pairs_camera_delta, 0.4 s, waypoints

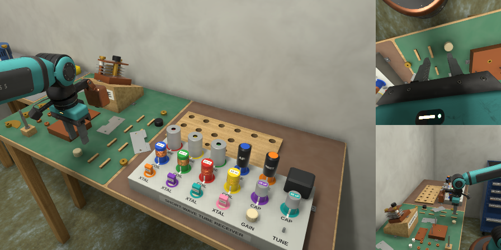R -335 38 820, 3 80 60, -88 -27 40, 42. Camera 598, -1 -81 -59

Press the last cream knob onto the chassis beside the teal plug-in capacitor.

position x=-28 y=+25 z=+39 rotation rx=-0.6 ry=-0.7 rz=+1.0
